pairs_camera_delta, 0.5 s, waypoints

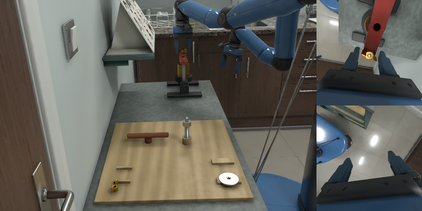R 398 -206 1803, -11 90 42, -57 -40 71, 94. L 125 -282 1644, 4 92 40, -100 6 -4, 50. Base. Camera 1408, -4 -91 -40

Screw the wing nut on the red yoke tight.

R: position x=+0 y=+0 z=+0 | L: position x=+0 y=-1 z=+0 rotation rx=-1.3 ry=-29.3 rz=-13.0 grip=-39 | base forward=+0 left=+0 turn_left=+0.0
